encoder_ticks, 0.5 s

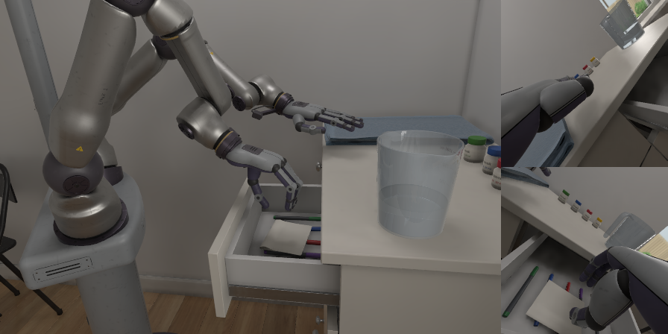R joints -4 20 135 69 -54 -42, 416 -344 101, 18 -17 -97, 71 -66 25, 48, tips 16 19 136, 25 84 138, 6 84 138, -15 84 134. L joints -31 56 88 -42 -14 9, 628 -192 146, 31 -30 -90, -46 79 -42, 49, tips 59 -99 78, 33 -159 105, 5 -170 111, -22 -160 106. Camera 132 -960 450, 32 87 -36, 93 -37 -7
1999,2276,3582,2832,1430,1574,48,16,19,136,25,84,138,6,84,138,-15,84,134,1690,2688,3049,1571,1893,2153,49,59,-99,78,33,-159,105,5,-170,111,-22,-160,106

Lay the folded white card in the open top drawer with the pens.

1909,2082,3578,2973,1385,1370,48,16,20,136,26,84,138,5,84,138,-14,85,134,1690,2688,3049,1572,1893,2151,49,61,-99,79,34,-159,105,5,-170,110,-22,-159,107
